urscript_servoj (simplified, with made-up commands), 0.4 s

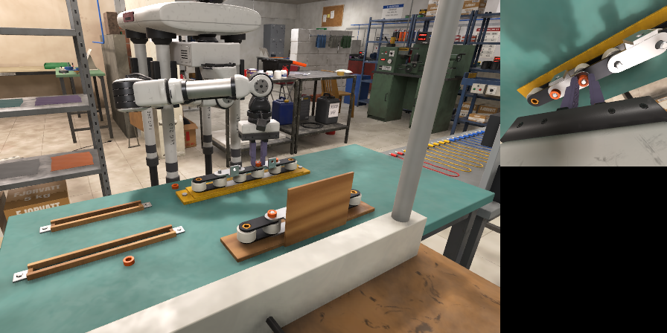R joints 78 95 -79 135 -79 95 78, 571 -59 67, 0 0 -100, -34 -94 0, 19. Torso joints 588. Base. Camera 1245 -577 399, -75 54 -38, 58 81 2
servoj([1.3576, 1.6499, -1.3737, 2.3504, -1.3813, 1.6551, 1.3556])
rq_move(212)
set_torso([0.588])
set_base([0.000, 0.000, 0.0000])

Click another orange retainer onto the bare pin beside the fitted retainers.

servoj([1.3571, 1.6519, -1.3698, 2.3489, -1.3767, 1.6569, 1.3554])
rq_move(177)
